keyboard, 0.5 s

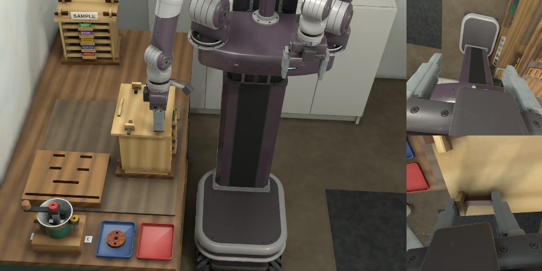R -91 1218 1220, 0 99 -13, 4 13 99, 51. L 322 1044 1253, 0 100 0, -100 0 3, 94. Base. Camera 1457, 3 72 69, 100 -3 0

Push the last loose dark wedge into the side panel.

R> s5 k2 x13
